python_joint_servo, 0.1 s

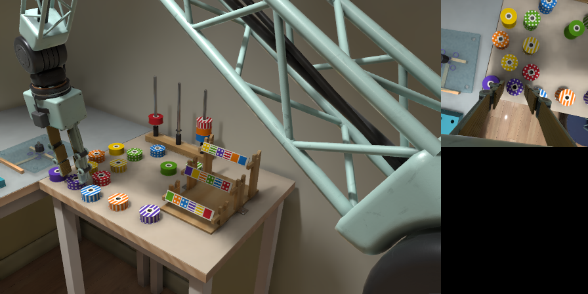R joints 15 58 82 -12 38 79, 913 -282 50, 1 -14 -99, -100 -10 0, 61. Torso joints 182. Base. Camera 100 252 596, 48 -76 -44, -83 -56 7
arm.servo_j([0.262, 1.011, 1.435, -0.214, 0.661, 1.378])
arm.gripper.move(0.061)
torso.move(0.182)
base.move(0.000, 0.000, 0.000)

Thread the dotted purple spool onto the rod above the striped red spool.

arm.servo_j([0.262, 1.025, 1.435, -0.218, 0.646, 1.383])
